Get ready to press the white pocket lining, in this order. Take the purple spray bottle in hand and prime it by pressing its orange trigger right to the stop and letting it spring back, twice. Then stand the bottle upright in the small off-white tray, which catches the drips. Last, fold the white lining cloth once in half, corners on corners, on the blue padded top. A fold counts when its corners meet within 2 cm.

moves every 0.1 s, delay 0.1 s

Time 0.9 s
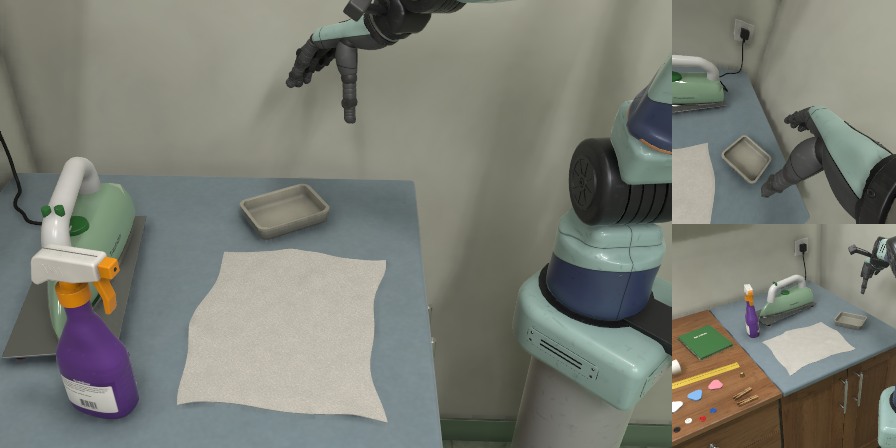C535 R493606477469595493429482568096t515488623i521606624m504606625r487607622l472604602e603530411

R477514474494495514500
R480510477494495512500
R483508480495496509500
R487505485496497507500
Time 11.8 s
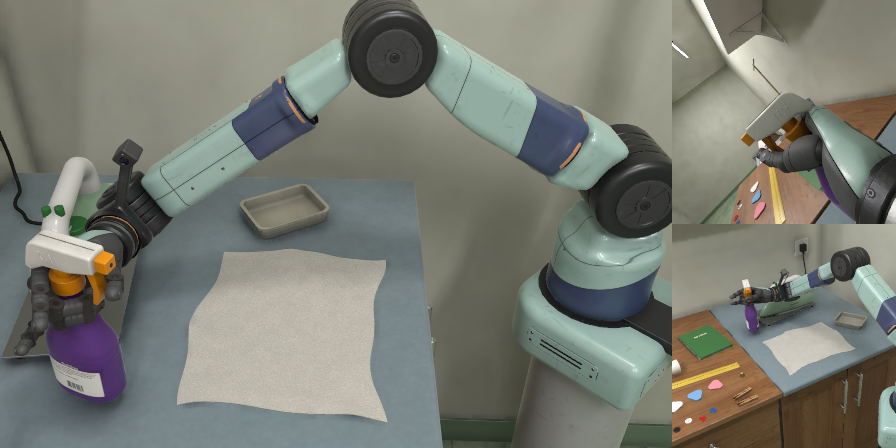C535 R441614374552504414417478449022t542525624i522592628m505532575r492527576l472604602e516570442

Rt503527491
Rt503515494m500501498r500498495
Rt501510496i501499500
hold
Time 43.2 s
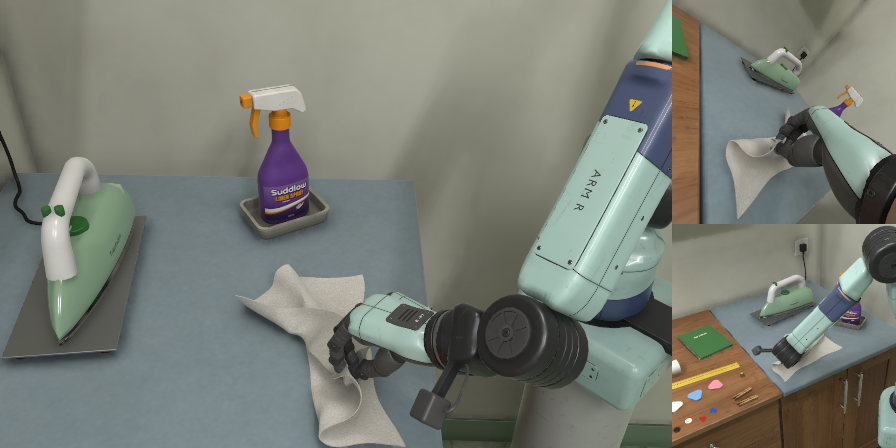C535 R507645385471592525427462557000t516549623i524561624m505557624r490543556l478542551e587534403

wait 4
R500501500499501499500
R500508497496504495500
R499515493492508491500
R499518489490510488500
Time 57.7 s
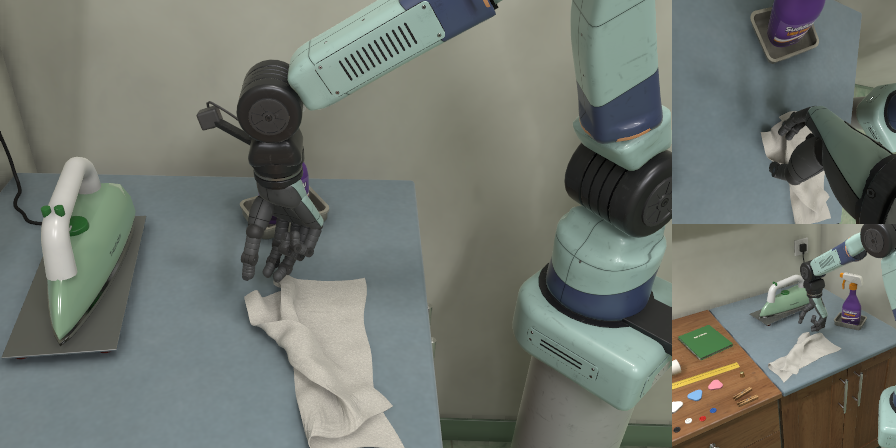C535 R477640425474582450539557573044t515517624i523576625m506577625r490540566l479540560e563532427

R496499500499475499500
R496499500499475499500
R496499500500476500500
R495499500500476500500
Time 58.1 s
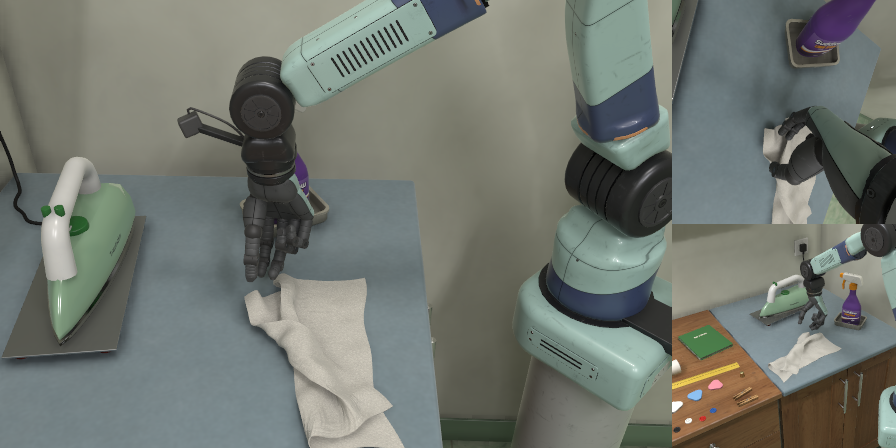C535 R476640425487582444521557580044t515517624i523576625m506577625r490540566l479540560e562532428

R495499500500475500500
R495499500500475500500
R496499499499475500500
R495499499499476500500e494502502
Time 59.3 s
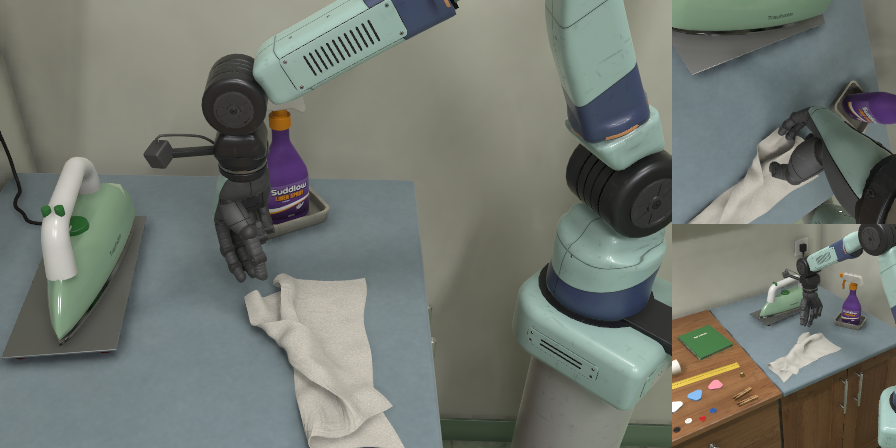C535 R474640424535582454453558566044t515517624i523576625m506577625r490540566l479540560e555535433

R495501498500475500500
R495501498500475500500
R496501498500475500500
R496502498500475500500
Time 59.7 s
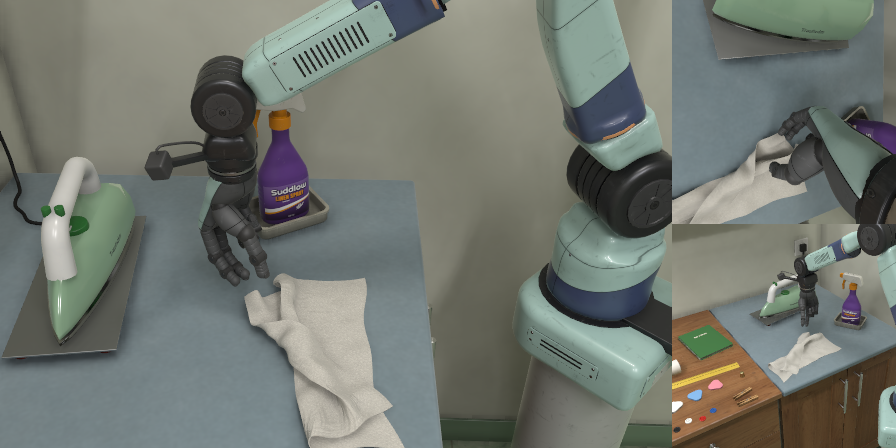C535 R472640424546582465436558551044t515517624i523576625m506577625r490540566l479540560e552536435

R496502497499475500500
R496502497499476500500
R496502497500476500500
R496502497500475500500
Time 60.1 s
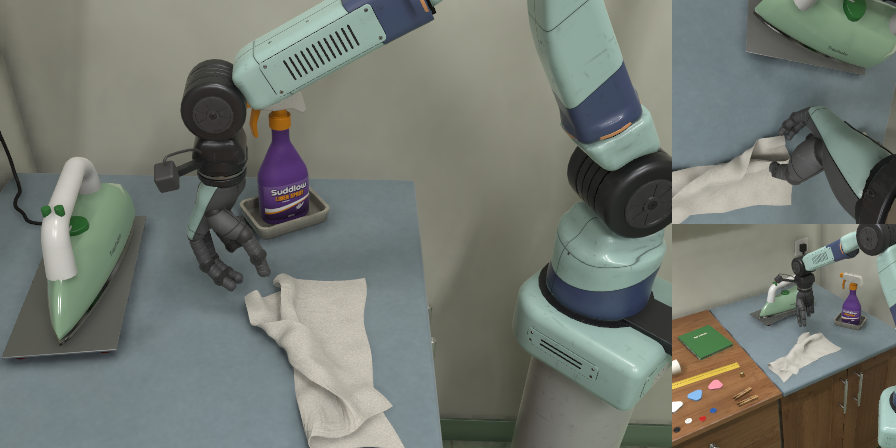C535 R472641424554581479425558531044t515517624i523576625m506577625r490540566l479540560e549537436

R496503497500475500500
R497503497499475500500
R497503497499476500500
R497503497500476500500
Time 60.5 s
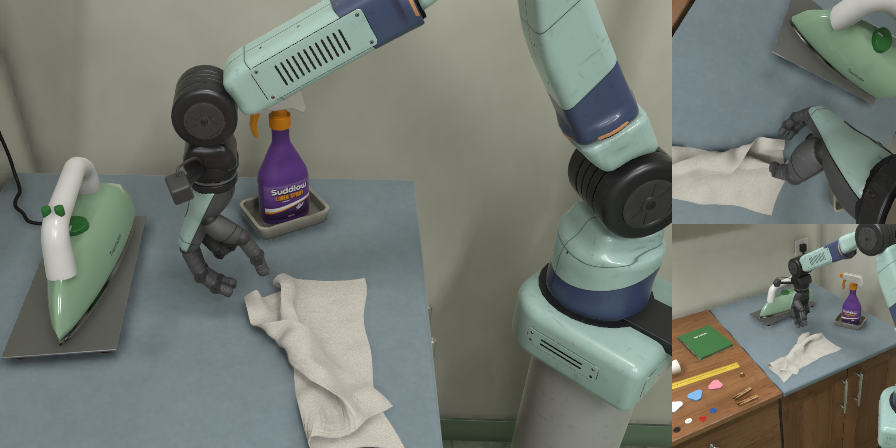C535 R471642423558581494419558508044t515517624i523576625m506577625r490540566l479540560e547539438

R498508497500477500500
R500515497500479500500
R502523499500486500500
R504526500
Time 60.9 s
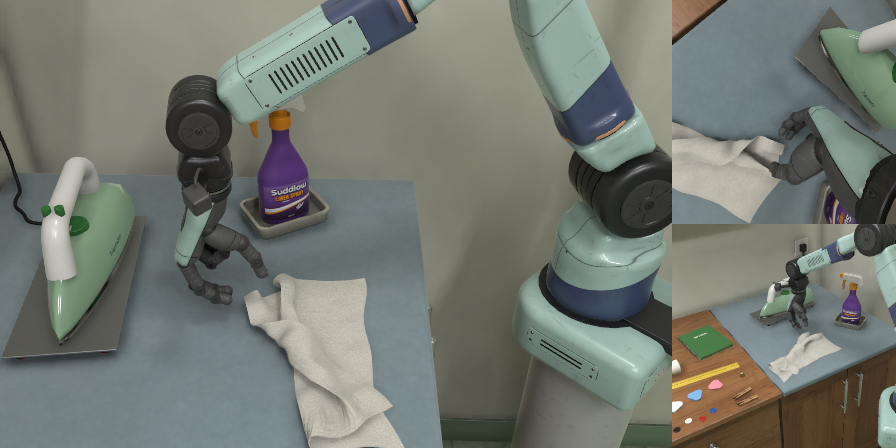C535 R470646423558581508419558489044t515517624i523576625m506577625r490540566l479540560e544540439

R508521501
R510513502
R512505502
R512501502
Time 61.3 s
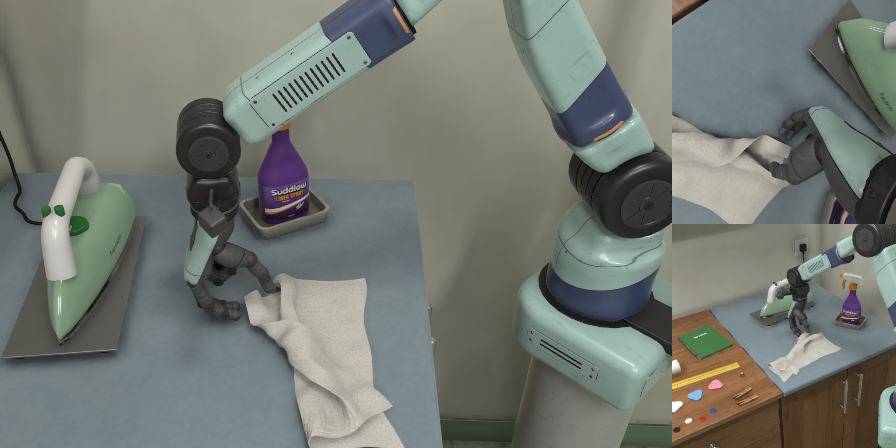C535 R472651423557581510420558488044t515517624i523576625m506577625r490540566l479540560e543541439

R512500502
R512500502
R511499501
R510499501e508495497
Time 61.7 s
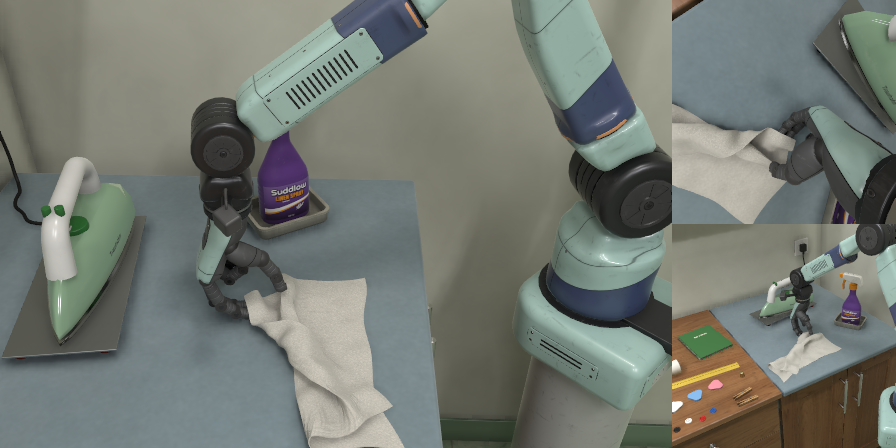C535 R476651424557581509420558488044t515517624i523576625m506577625r490540566l479540560e546539439

hold
hold
R501499501
hold
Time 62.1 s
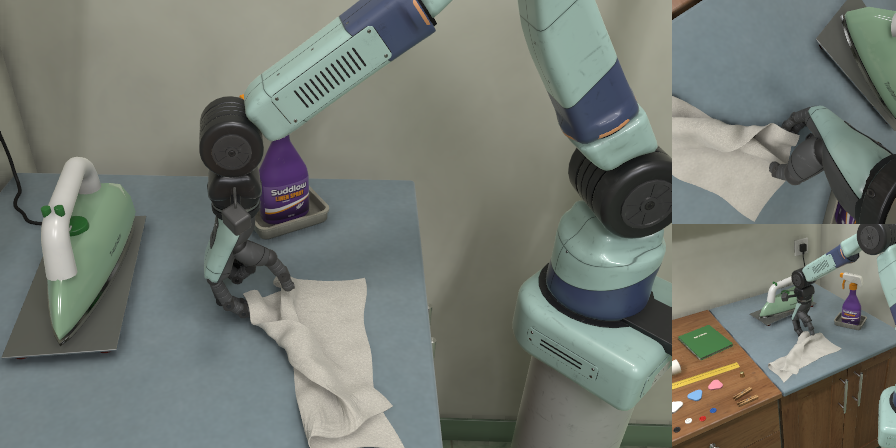C535 R478651424557581509420558488044t515517624i523576625m506577625r490540566l479540560e548538439

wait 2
R499500500t500506500i500495500m500496500
R497500500
R496499500t500506500m500496500
R496499500t500504500i500495500m500496500
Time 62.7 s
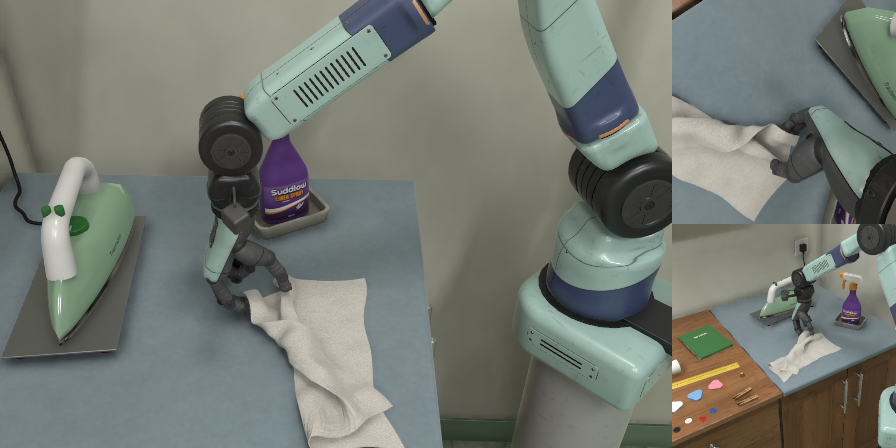C535 R478650424557581509420558488036t515522624i523572625m506573625r490540566l479540560e548538439

R496499500t500504500m500496500
R496499500t500504500i500495500m500496500
R496500500t500504500i500495500m500496500
R496500500t500504500i500495500m500496500
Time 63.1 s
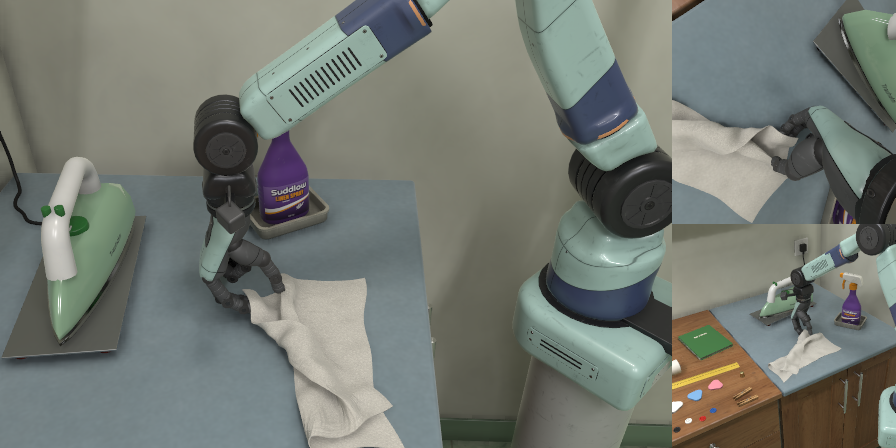C535 R476650424557581510420558488025t515527624i523566625m506568625r490540566l479540560e547539439

R496501500t500504500i500495500m500496500
R496501500t500504500i500495500m500496500
R497502500t500504500i500495500m500496500
R497502500t500504500i500495500m500496500
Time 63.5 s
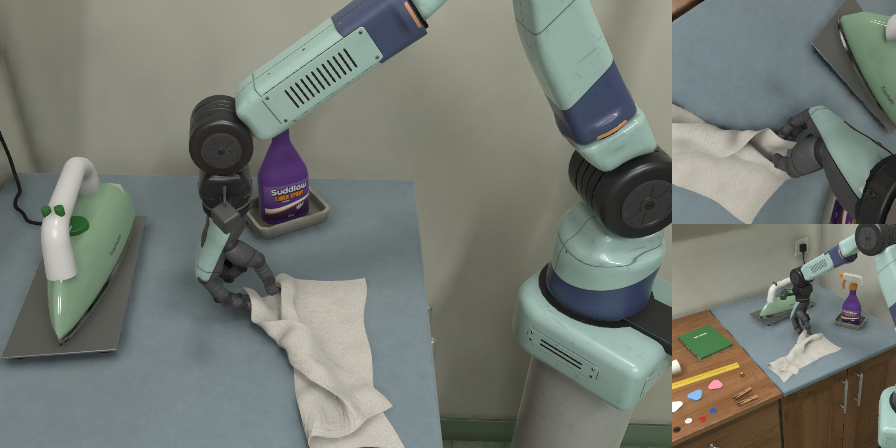C535 R475650424557581509420558488016t515531624i524561625m506564625r490540566l479540560e546539438

R498502500t500504500i500495500m500496500
Rt500504500i500495500m500496500
Rt500505500i500495500m500496500
Rt500505500i500494500m500496500
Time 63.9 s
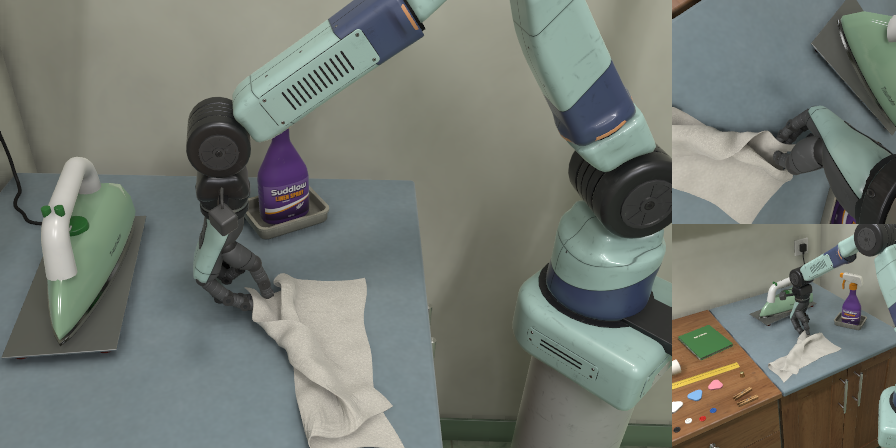C535 R475651424557581510420558488006t515536624i524555626m506559625r490540566l479540560e545540438

Rt500505500i500494500m500496500
Rt500505500i500494499m500496500
Rt500506500m500495500
Rt500507499m500495500
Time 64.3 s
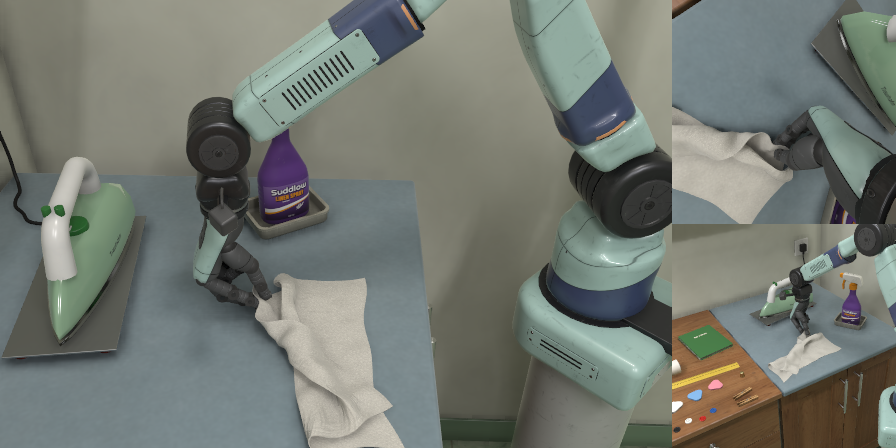C535 R475651424557581509420558488000t515539625i525550626m506554625r490540566l479540560e545540438

Rt500508499m500495500
Rt501503499m500494500
Rt501506498m500497499
Rt502515495i497492497m499494496r500500499l500500498
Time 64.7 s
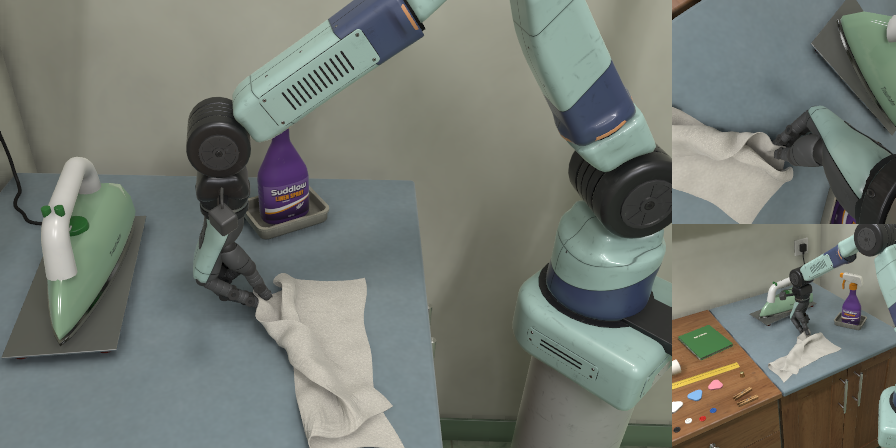C535 R475651424557581509420558488000t514538626i525549625m506552627r490540566l479540560e545540438

Rt502520493r500500497
Rt500504497i500504501m499499498
Rm499498498
Rt501505497i500504501l501500499
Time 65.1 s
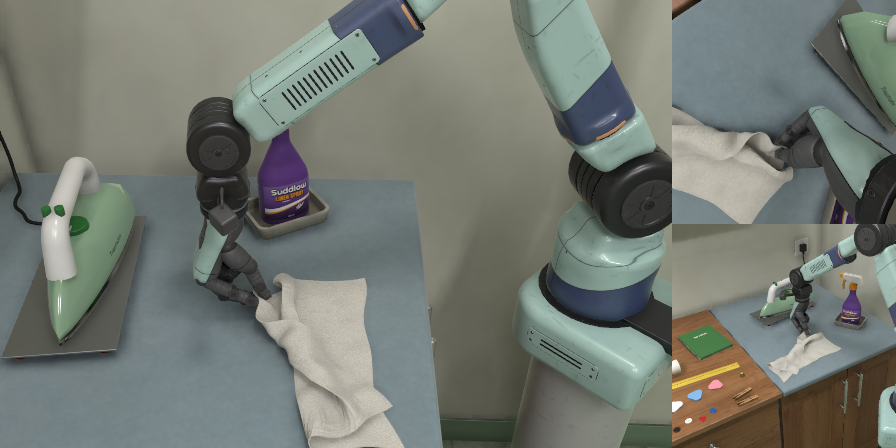C535 R475651424557581509420558488000t514539625i524550626m505553626r490540563l478540558e545540438

Rt501506498i499504501m499497497
Ri499504501
Ri499504501m500496497
Ri499504501m500495497
Rm500495497
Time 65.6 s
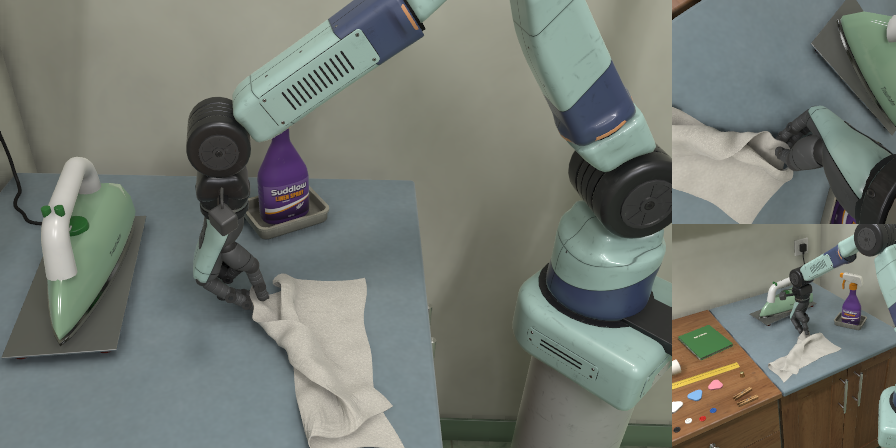C535 R475651424557581509420558488000t515542624i523558628m504552624r490540563l479540557e545540438

Ri498503501
Ri499503501m501495497
Ri499504501m501495497
hold
Ri500501500
Ri500502501
Rm500495497
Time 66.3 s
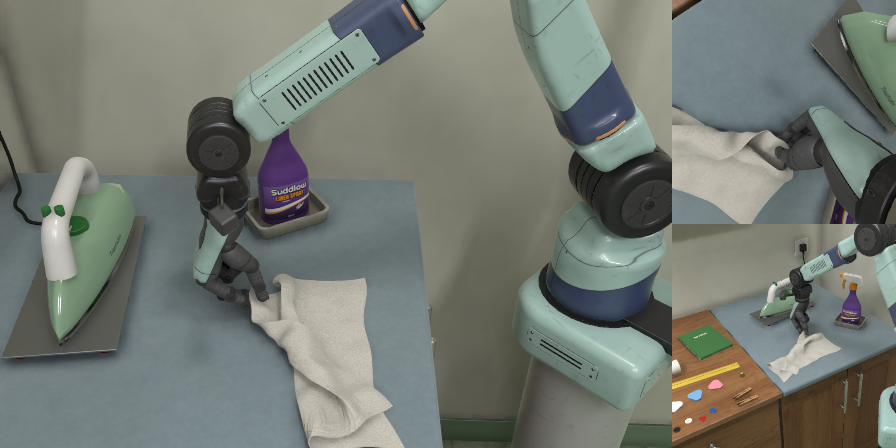C535 R475651424557581509420558488000t516542624i522561628m504552623r490540563l479540557e545540438

hold
Ri500496499
Rt499502501i502488498m502500502r500500503l500499502
Ri502484496
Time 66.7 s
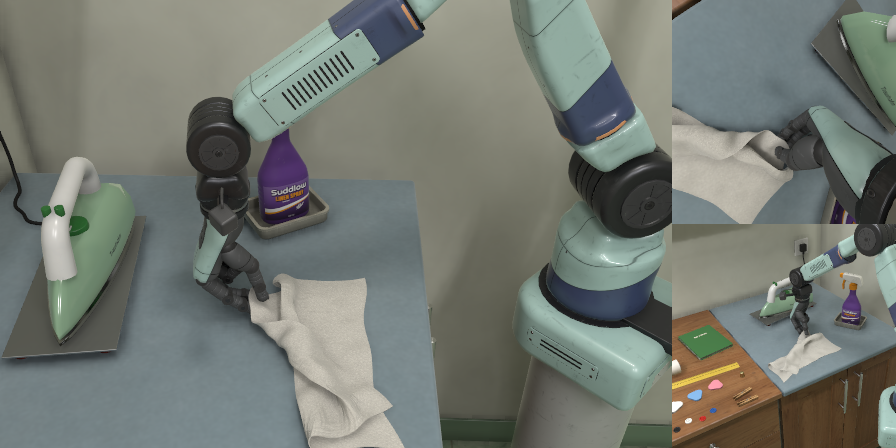C535 R475651424557581509420558488000t516542624i522560628m504552623r490540563l479539557e545540438

Rt499503501i501487497
Rt498505499m501496500
Rt499502499m500495500
Ri499496499
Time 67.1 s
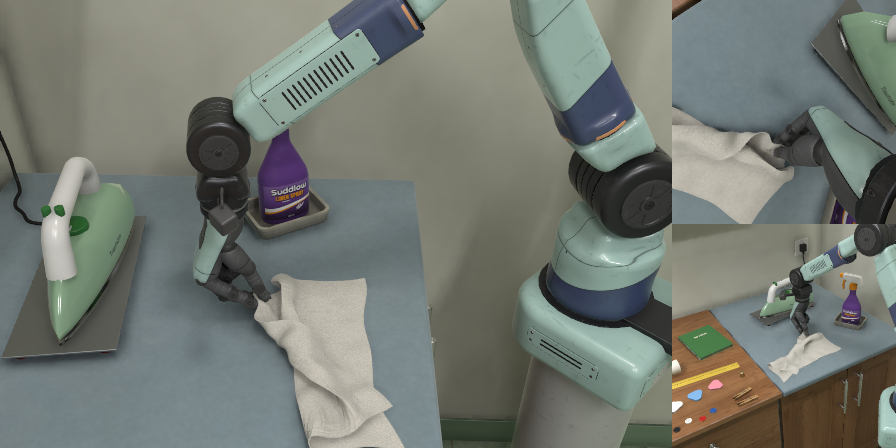C535 R475651424557581509420558488000t516540626i525552626m506552626r490540566l479539559e545540438

Rt499509497i498494498m500497498
Rt501521493i497491497m499494496r500501498l500501498
Rt502530488i495487494m499490493r500500497l501500497
Rt502531487i495486494m499488493
Rr500500497l501501497
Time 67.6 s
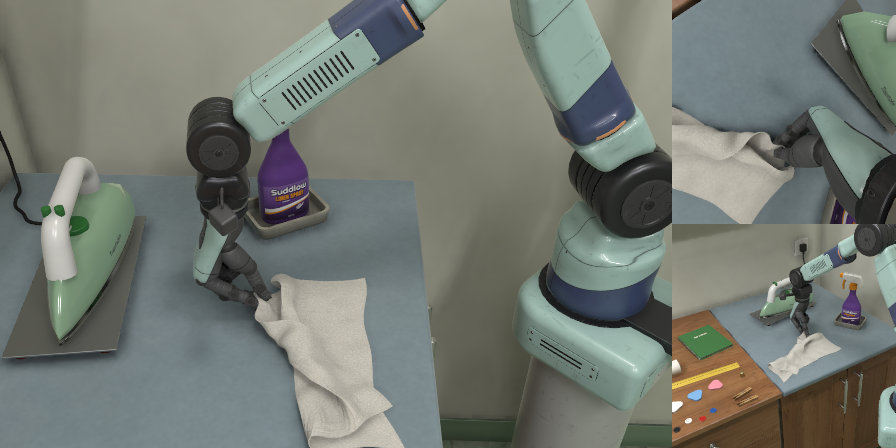C535 R475651424557581509420558488000t516541626i523551626m507551625r490540564l479539557e545540438

Ri498484493m499488493r500500497l501501497
hold
Rr500500497l500500498
Rl500500498
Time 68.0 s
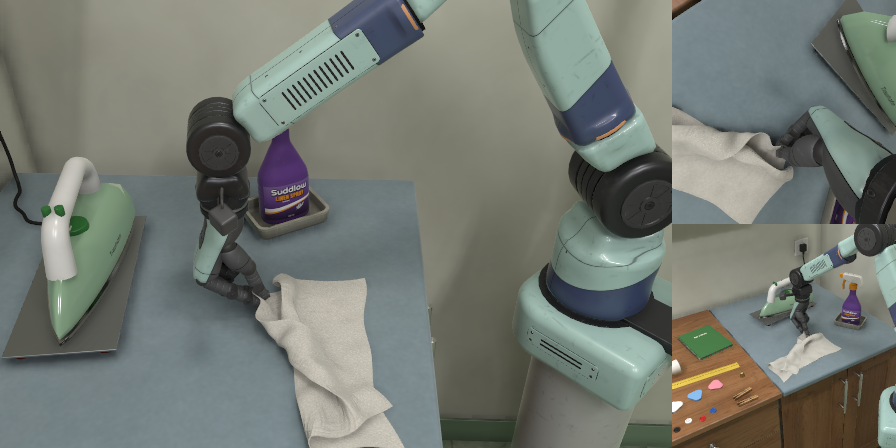C535 R475651424557581509420558488000t513542625i518553626m502549624r490540561l480540554e545540438

Rr500501497
R501494502499500503500l500501498
R504483506499500507500
R509472510498500513500r499501499
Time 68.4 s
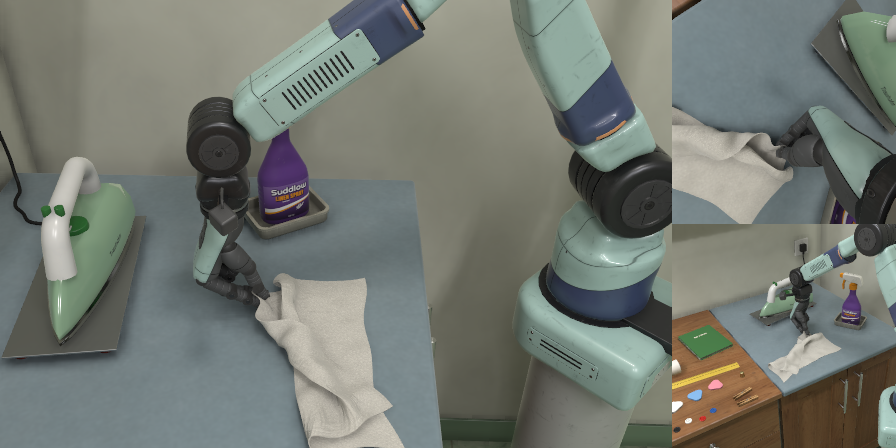C535 R475651424557582509419558488000t512542625i518553626m502549624r491541558l479540552e545539439

R513465513497500517500l500501499
R519464514497500519500r499501499
R523467515497500520500r500501499
R528475514497500521500
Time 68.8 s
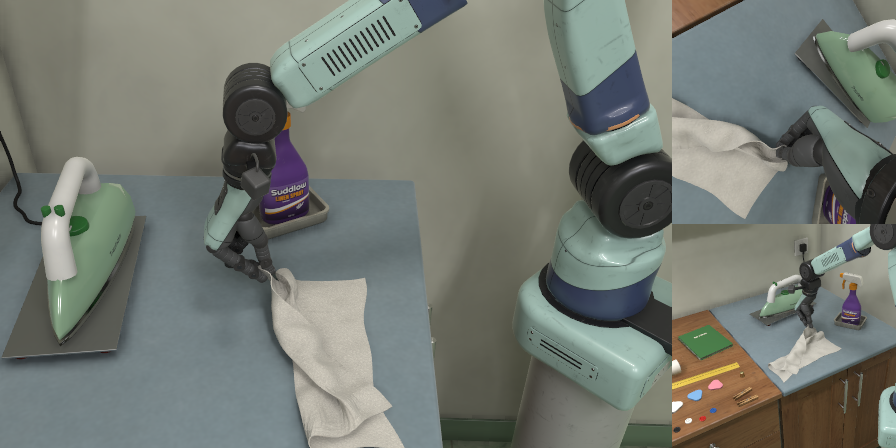C535 R478640429540591507410541486000t513542625i518553626m502549624r490542556l478541551e565529443

R530483513497500521500r500501499
R531491512497500520500
R530497510497500519500m503491495
R523500507498500514500
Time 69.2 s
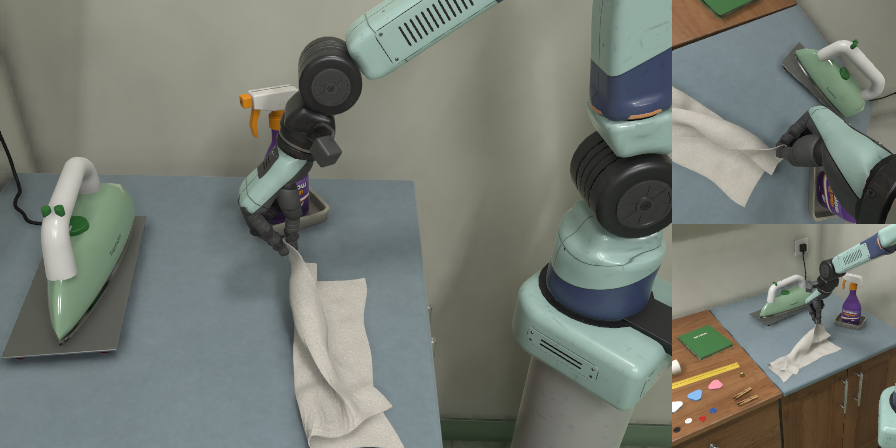C535 R487635433518598503403518485000t513542625i518552626m502548624r490543556l478542550e584524445

R514501504
Rm501490494
R502500501500500501500
hold
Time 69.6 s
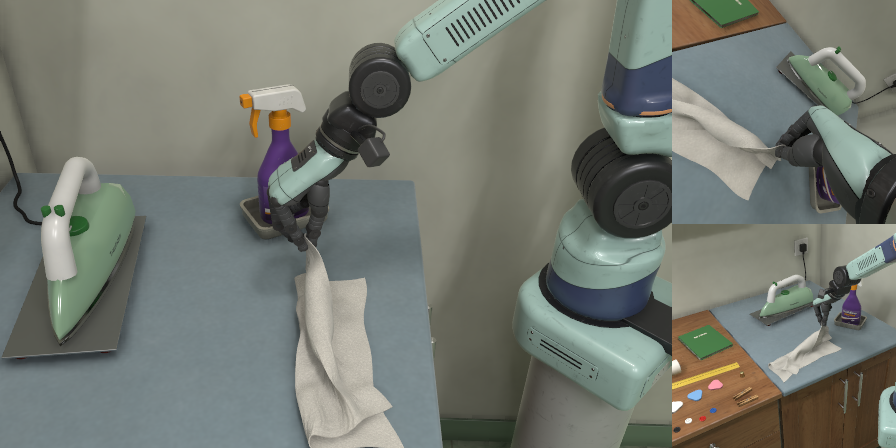C535 R491635434508600502402509485000t514542625i518552626m504549625r490543556l478542550e590524446

hold
hold
R491494498
R483489496499500502500
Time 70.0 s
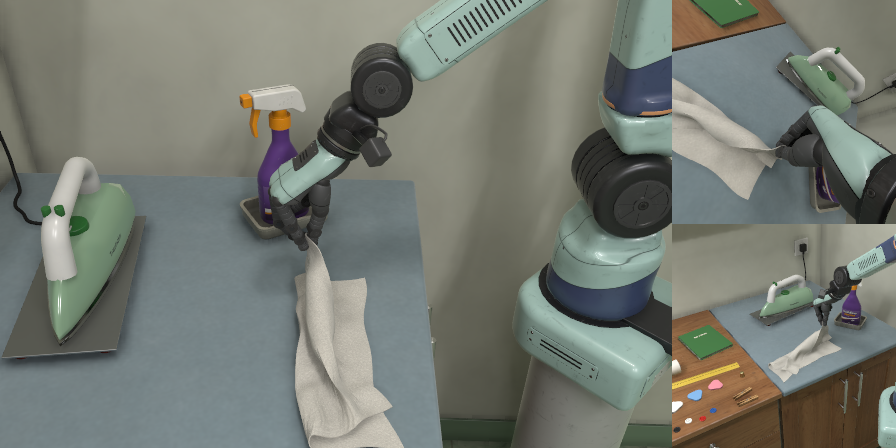C535 R491634434508600502402508485000t513542625i518552626m503549624r490543556l478542550e590524446

R478491497499500506500
R482499499498500510500
R497511503498500510500
R513519505499500509500
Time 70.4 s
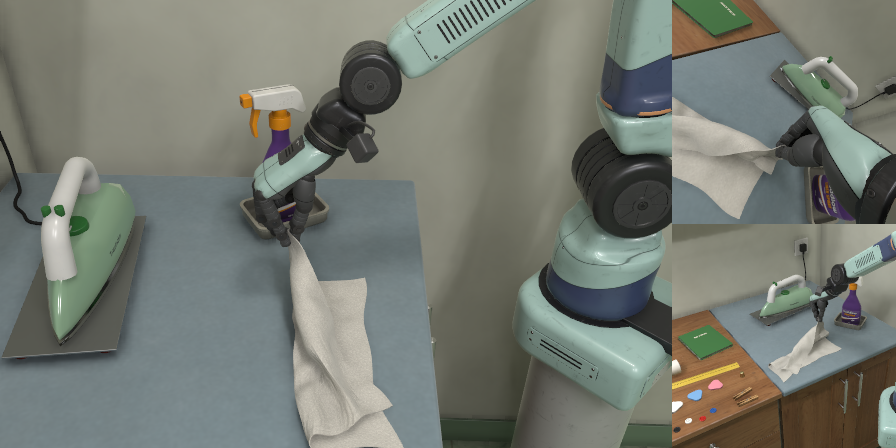C535 R485633433500600500401500484000t513542625i518552626m503549624r490543556l478542550e588524446

R526523506499500506500
R531523506500500504500
R530521505
R528519504500500501500
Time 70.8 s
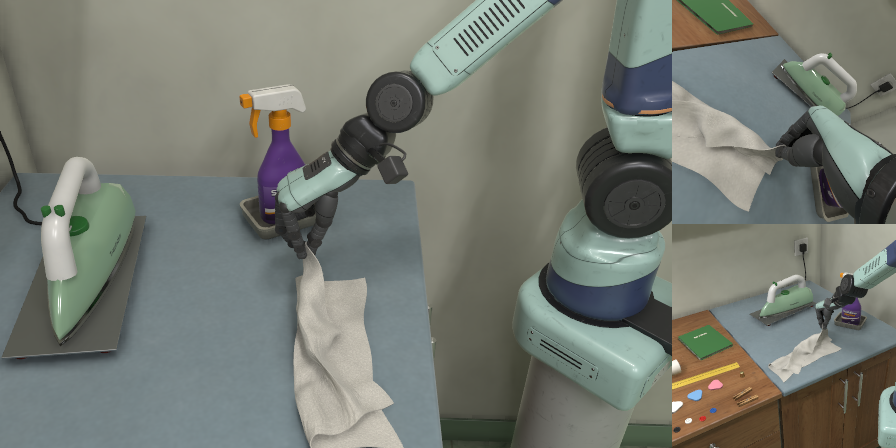C535 R492640435495600499401495484000t513542625i518552626m503548624r490543556l478542550e590524447

R522516503
R514510503
hold
hold
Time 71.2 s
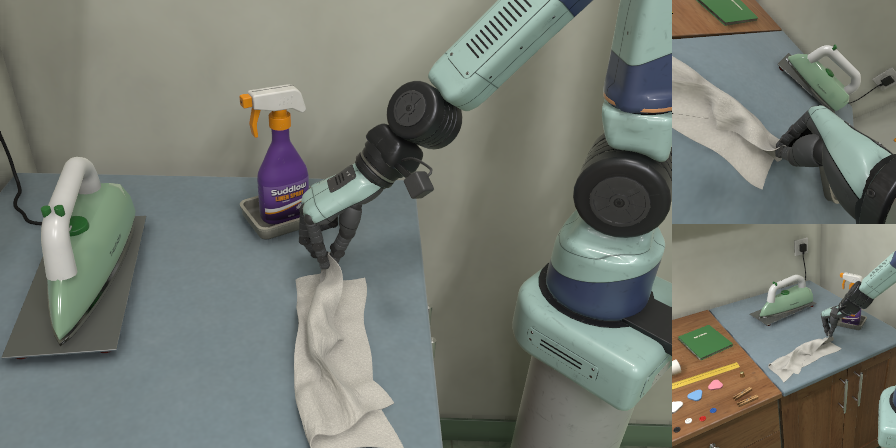C535 R499644436495600500401494485000t513542625i518552626m503548624r490543556l478542550e592524449

hold
hold
hold
R505502499500497497500
R511505499501495494500
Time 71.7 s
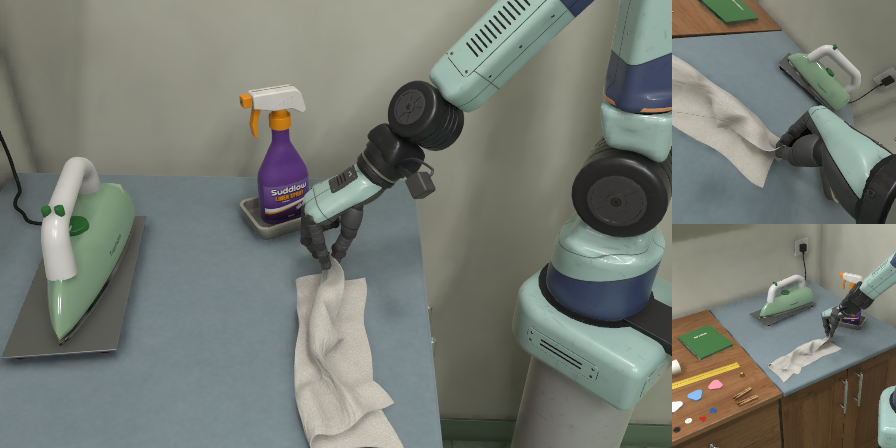C535 R499645436495600499401495484000t513542625i518552626m503548624r490543556l478542550e592524449

R516507500502493491500
R521510500503492489500
R524514501503492488500
R522518500503493489500
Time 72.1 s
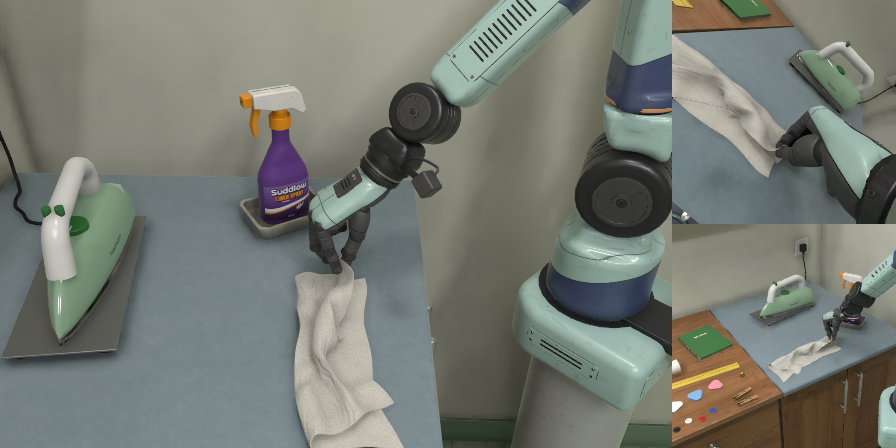C535 R505647436504600501403504477000t513542625i518552626m503549624r490543556l478542550e592524448

R516521499502495492500
R509517498
R504510499500498498500
hold
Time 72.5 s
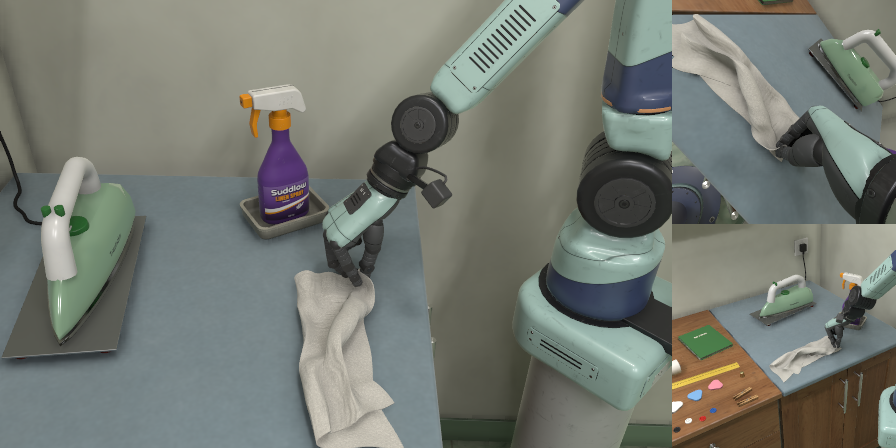C535 R510653436512599504405513472000t513542625i518552626m503548624r490543556l478542550e589524449

hold
hold
hold
R500501501t504525489i502485494m503493495r500500501l500500501
R500500501t503508496i504496498m503505499r500499502
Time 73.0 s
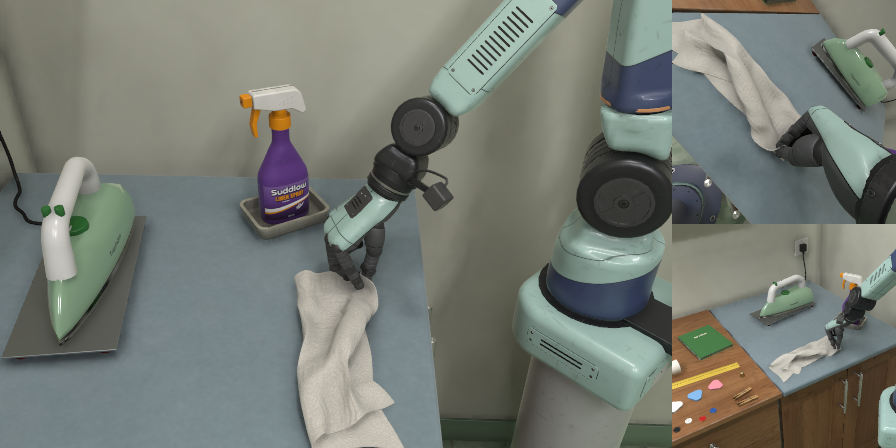C535 R510653436513599504405513471000t513542625i518552626m503549624r490543556l478542550e589524449

R500499502t501485499i504514500m502519501r500498505l501498505
R500498501t499475499i502523499m501522500r500498509l501498508
R500496502t499472500i501523499m501521502
R500494501t500484500i501515499m501513501
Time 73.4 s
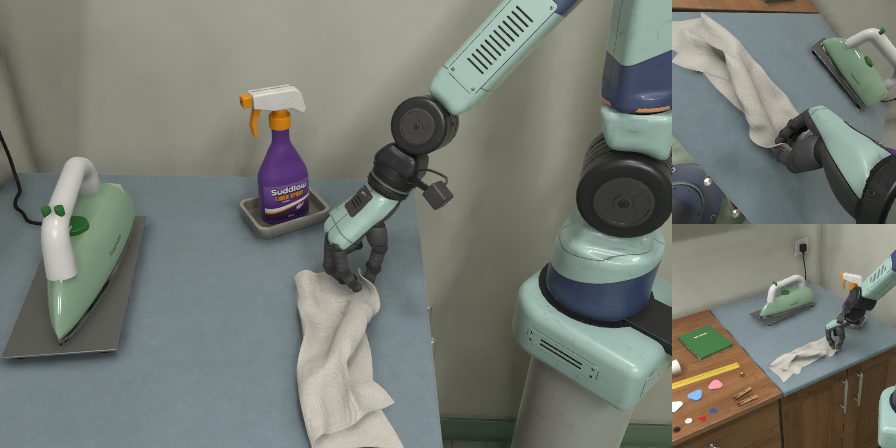C535 R510653436513599504405513471016t515533624i523562626m505564625r490541561l479540555e589524449

R500492501t500495500i501505500r500500502l500500502
R499489500
R499484499
R499479496500501499500
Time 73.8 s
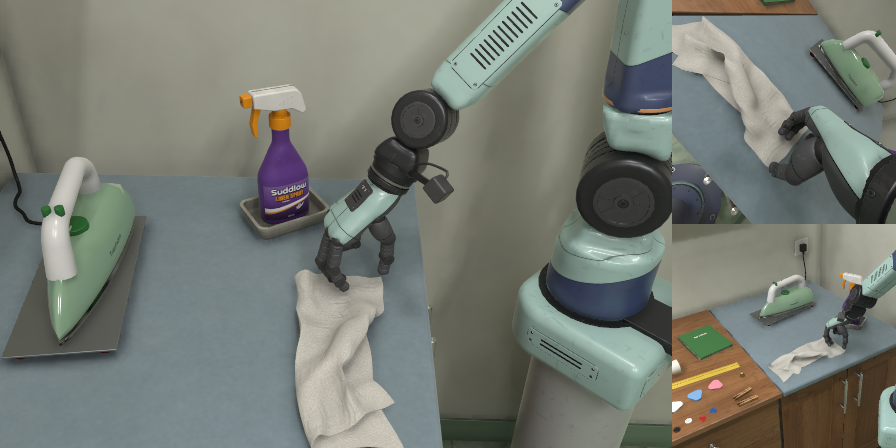C535 R510650436513599504405513471045t515517624i524577625m506576625r490540566l479539560e593524448

R499478488500505497500
R498480478500511494500
R498481468500516491500
R499483460500520490500
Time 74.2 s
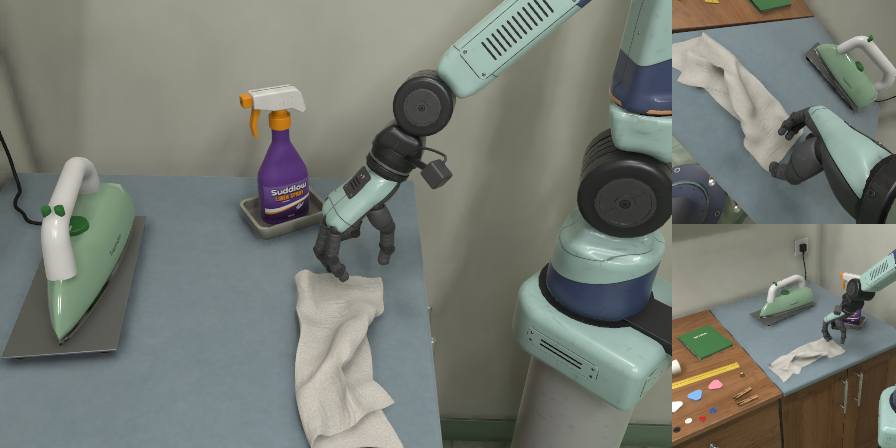C535 R510643432517599503404517477044t515517624i524577625m506576625r490540566l479539560e597523446

R503487451501522489500
R509493442501523489500
R514499435501522490500
R518503432500521491500
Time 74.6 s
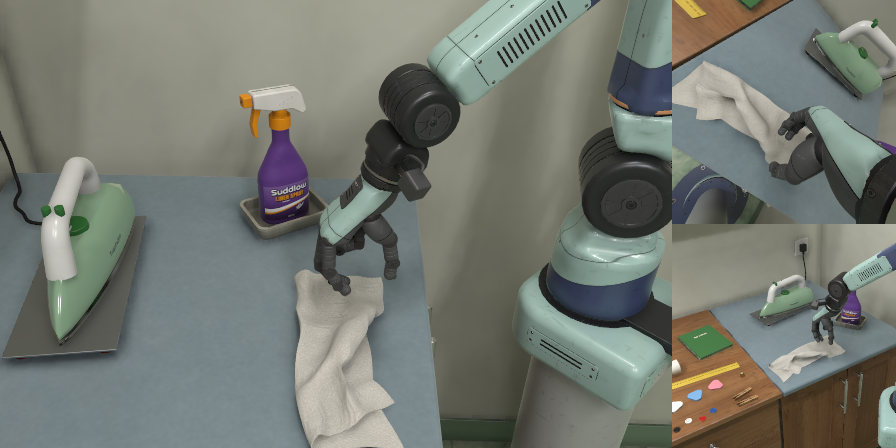C535 R512639418528596499404528496044t515517624i524577625m506576625r490540566l479539560e595523446

R520506431500520491500
R520506433500519491500e462505490
R518506441500516492500
R515505453500513493500
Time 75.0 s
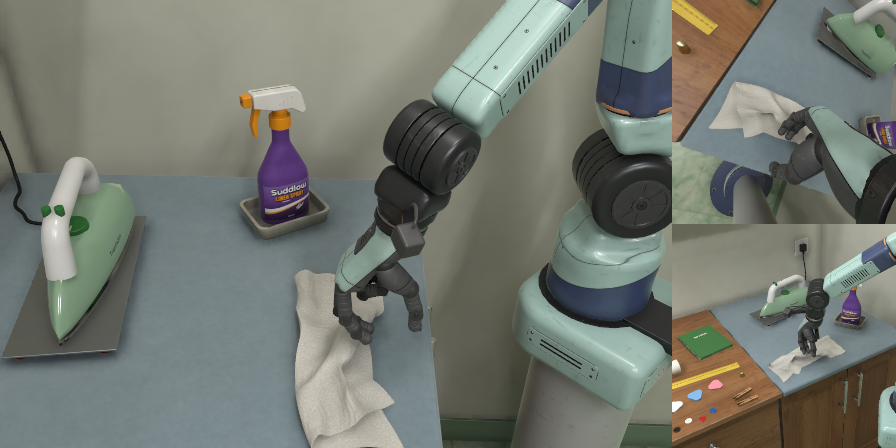C535 R518640396537593492409537518044t515517624i524577625m506576625r490540566l479539560e585524446

R509503470
hold
R501501494499502499500
hold
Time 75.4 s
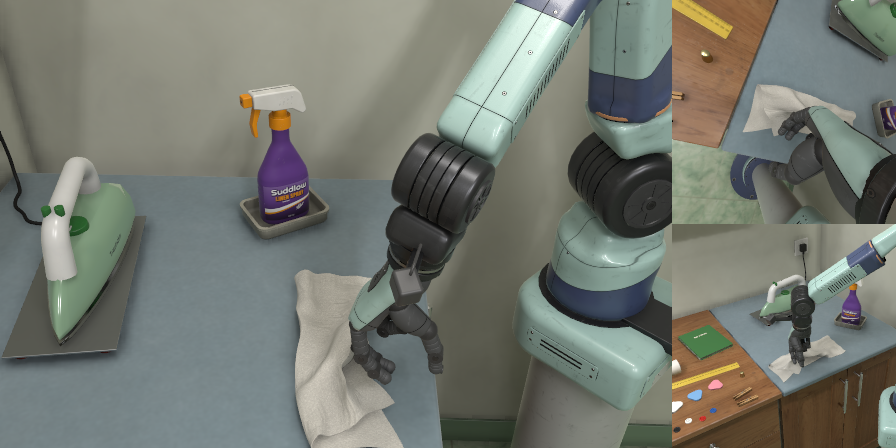C535 R522642384541590488414543528044t515517624i524577625m506576625r490540566l479539560e577526442

R500500500
hold
R500500501500497500500
R500501501500493500500
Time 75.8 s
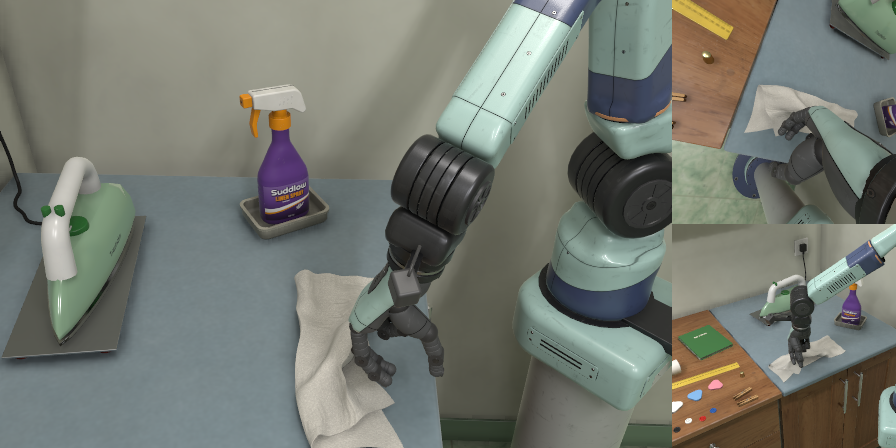C535 R522642383541590487414543528044t515517624i524577625m506576625r490540566l479539560e577526442

R500503503500488500500
R499504504500484500500
R499505505500481500500
R499505505500479500500
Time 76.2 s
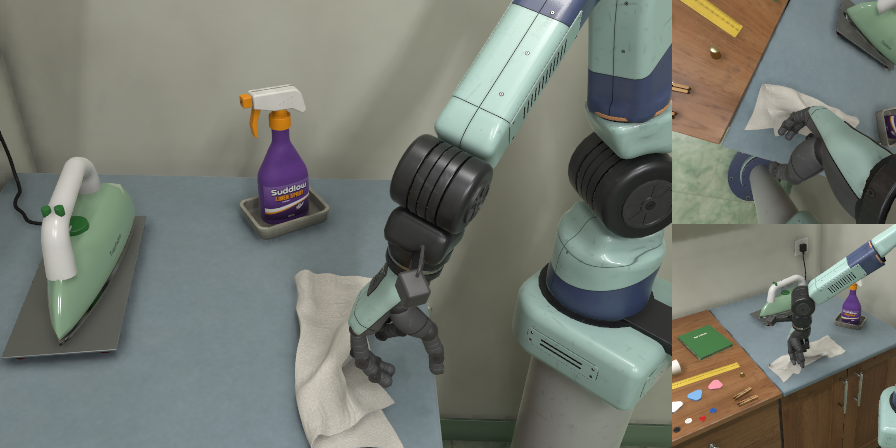C535 R522642384542590492412543519044t515517624i524577625m506576625r490540566l479539560e577526443

R500506505500478500500
R500506505499477500500
R500506505499477500500
R500508505499478500500
